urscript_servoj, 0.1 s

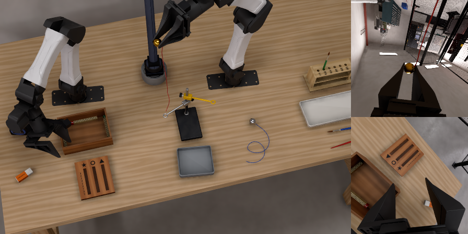R joints -34 -14 126 52 61 83, 337 -344 125, 46 27 -85, 84 -45 31, 75. L joints 63 -10 54 48 97 2, 233 4 528, 56 -83 -4, 83 56 -4, 24. Camera 1253 -71 1922, -48 6 -88, 12 99 0
servoj([-0.6007, -0.2377, 2.2067, 0.9151, 1.0666, 1.4490]) # right
rq_move(0) # right
servoj([1.0967, -0.1786, 0.9510, 0.8390, 1.6934, 0.0402]) # left
rq_move(175) # left

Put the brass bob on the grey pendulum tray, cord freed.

servoj([1.0351, -0.1766, 0.9404, 0.7874, 1.6943, 0.0381]) # left
rq_move(209) # left
